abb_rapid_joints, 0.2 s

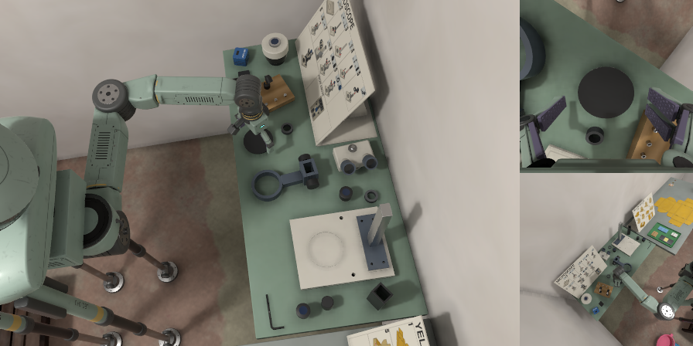R joints -88 97 90 99 83 88 139, 632 322 32, 0 0 -100, -50 87 0, 119. Torso joints 599. Base. Camera 677 -398 1295, -4 43 -90, 99 -12 -10
MoveAbsJ [-88.4,97.3,90.4,99.4,82.6,88.3,139.1], vmax, fine, tool0;
g_MoveTo 119.2;
Set_torso [598.7];
Set_base [0.0,0.0,0.0];

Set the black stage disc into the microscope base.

MoveAbsJ [-88.4,96.6,91.3,99.7,83.6,87.5,139.0], vmax, fine, tool0;
